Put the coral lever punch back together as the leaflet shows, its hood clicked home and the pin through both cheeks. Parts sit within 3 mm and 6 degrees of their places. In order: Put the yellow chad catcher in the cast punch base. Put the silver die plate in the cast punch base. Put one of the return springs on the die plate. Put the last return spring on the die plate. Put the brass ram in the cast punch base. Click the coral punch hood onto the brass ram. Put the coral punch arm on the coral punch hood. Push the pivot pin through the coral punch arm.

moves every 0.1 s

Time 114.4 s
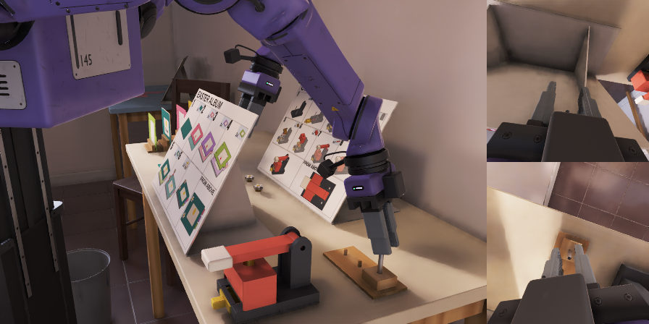C518 R557587399524595480436500423022e489482373 L497553467462591486535500406037e483447526

R500504500
hold
hold
R500500500500500500478
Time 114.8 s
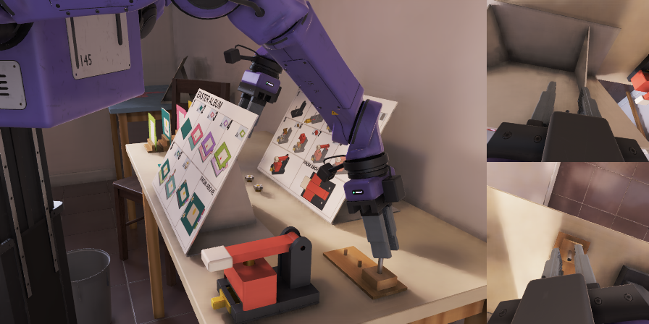C518 R557588399524595480436500423022e489483374 L497553466462591486535500406037e483447526

hold
hold
hold
R500499500
R500493500
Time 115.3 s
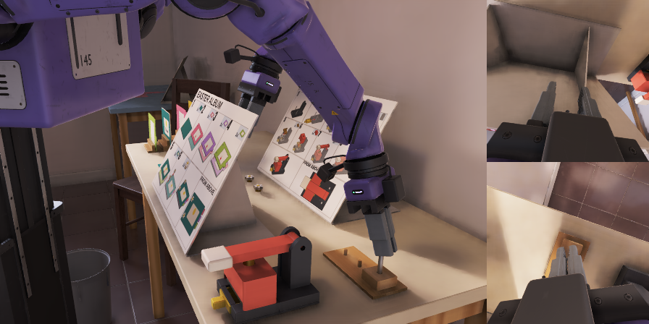C518 R557587399524595480436500423007e489483374 L497553466462591486535500406037e483447526

R500487500
R500482499
R499480499
R499480500
